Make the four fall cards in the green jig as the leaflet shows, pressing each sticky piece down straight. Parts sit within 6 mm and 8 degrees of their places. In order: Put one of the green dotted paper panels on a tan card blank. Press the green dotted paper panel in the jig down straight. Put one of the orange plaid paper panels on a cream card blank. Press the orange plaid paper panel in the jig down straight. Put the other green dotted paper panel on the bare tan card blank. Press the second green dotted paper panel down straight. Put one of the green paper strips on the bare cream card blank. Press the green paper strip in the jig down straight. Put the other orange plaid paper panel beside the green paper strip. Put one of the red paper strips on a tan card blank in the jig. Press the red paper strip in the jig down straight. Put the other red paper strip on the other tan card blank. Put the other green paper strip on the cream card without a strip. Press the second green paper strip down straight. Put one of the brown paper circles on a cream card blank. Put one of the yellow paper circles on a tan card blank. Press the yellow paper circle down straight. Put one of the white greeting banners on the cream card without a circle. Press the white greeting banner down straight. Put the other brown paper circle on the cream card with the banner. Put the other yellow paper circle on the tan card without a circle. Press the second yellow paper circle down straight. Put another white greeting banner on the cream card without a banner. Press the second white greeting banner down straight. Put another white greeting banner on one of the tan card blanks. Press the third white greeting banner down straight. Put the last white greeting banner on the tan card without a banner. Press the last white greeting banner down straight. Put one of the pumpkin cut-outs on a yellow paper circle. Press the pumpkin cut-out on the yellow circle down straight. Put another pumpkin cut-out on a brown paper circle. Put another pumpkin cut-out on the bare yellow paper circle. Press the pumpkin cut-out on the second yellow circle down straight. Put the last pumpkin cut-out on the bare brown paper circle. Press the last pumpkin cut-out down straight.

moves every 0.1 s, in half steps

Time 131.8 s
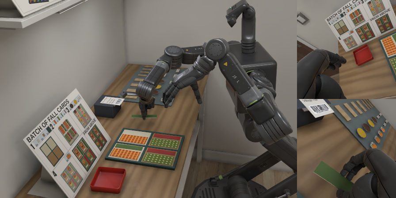C528 R485719613500600501502498600023t515527625i523565625m506565625r490543556l478542550e524657652 L522644508500600500600500499096t515512623i521394624m504394625r487393622l472396602e591650476

hold
B501506496
B502515490
B503526483
R501498494500500500500t500512497i499494498m500494498 B505535477
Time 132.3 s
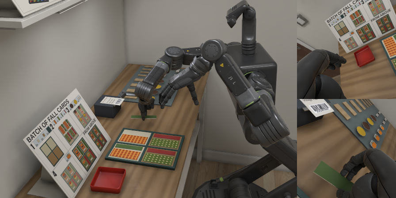C528 R484719610500600501505499600023t515527625i523565625m506565625r490543556l478542550e524657649 L518643505500600500600500496096t515512623i521394624m504394625r487393622l472396602e587651471

B507545471
B508551467
B508555464
B508556463
B509556463
